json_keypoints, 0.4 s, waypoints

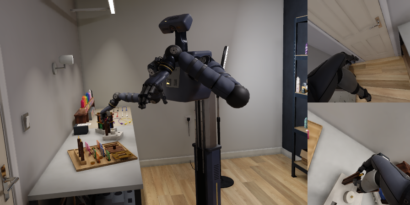R 233 -760 141, 1 -1 -100, 80 -60 1, 4, tips 16 34 124, 16 60 126, 6 45 63, -10 43 56, -22 41 51. L 457 320 436, 0 0 -100, -100 0 0, 96, tips 15 12 123, 21 -106 124, 4 -106 125, -13 -107 122, -28 -104 102. Base. Camera 1071 1307 625, -52 -84 -16, -84 54 -6
{"right": {"points": [231.8, -759.1, 260.5, 223.4, -753.0, 140.4, 242.2, -767.1, 140.6], "thumb": [15.5, 33.7, 123.6], "index": [16.2, 59.8, 125.6], "middle": [6.3, 44.6, 62.7], "ring": [-10.2, 42.6, 55.8], "little": [-21.6, 41.3, 50.7]}, "left": {"points": [457.2, 319.9, 555.6, 398.8, 320.0, 435.8, 514.8, 320.2, 435.4], "thumb": [15.0, 12.0, 123.1], "index": [21.1, -105.7, 124.2], "middle": [4.0, -106.2, 125.3], "ring": [-12.6, -106.9, 121.5], "little": [-28.2, -104.4, 102.2]}, "base": [0.0, 0.0, 0.000]}

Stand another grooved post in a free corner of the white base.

{"right": {"points": [231.2, -758.8, 258.1, 218.8, -749.7, 138.0, 244.7, -769.1, 138.2], "thumb": [15.4, 25.6, 123.5], "index": [14.9, 68.1, 124.7], "middle": [6.3, 43.5, 67.6], "ring": [-10.2, 42.6, 58.8], "little": [-21.6, 41.3, 53.7]}, "left": {"points": [457.3, 319.2, 555.6, 398.9, 319.4, 435.8, 514.9, 319.5, 435.4]}}
